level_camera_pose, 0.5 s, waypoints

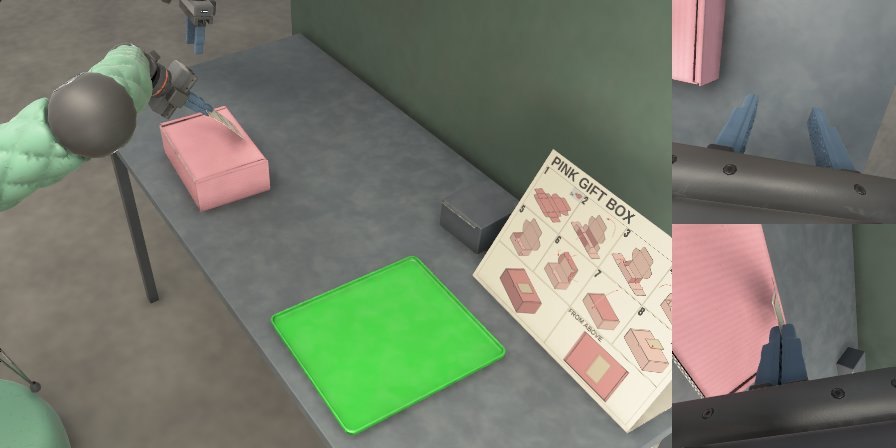R -294 889 1392, 63 71 32, 63 -71 33, 0. L -357 875 1666, -16 98 -8, -47 0 89, 50. Base. Camera 1077, 0 66 75, 100 1 0
R427722598563571532563429533000 L411719667484598492453500589050 B500500500

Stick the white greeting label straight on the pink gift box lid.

R421734595563570533562429533000
